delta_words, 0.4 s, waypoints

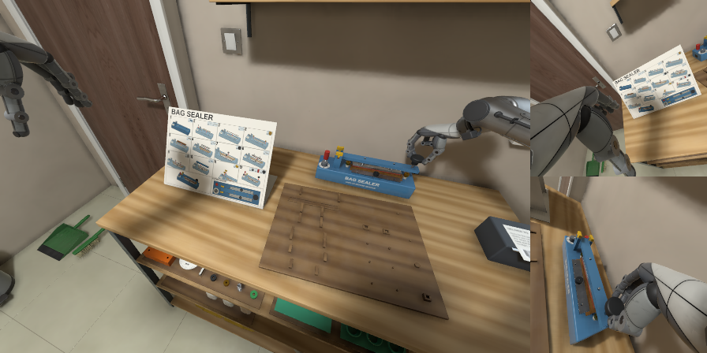R 526 410 588, 0 100 5, -42 -4 91, 30, tips 14 25 134, 26 72 135, 7 71 135, -11 47 60. L -373 153 356, 0 100 0, -6 0 -100, 104, tips 9 10 133, 25 -112 135, 6 -113 135, -11 -113 131. Base. Camera 567, 0 65 76, 100 0 0

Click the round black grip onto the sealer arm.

R down 16 away 1 close 14t502528491i498487496m499487495r500499500 L right 0
